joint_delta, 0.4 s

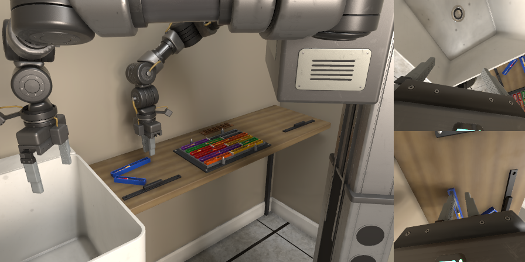R joints 72 29 -110 78 -58 -11 88, 523 -272 54, 1 -1 -100, -77 64 -2, 27. L joints 92 15 -112 71 -70 9 147, 608 176 225, 0 0 -100, 0 -100 0, 110. Torso joints 844. Base. Camera 200 752 597, 13 -91 -41, -99 -13 -2

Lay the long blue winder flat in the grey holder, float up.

R498440477365524573438504 L500500500501500500501500 B500500500
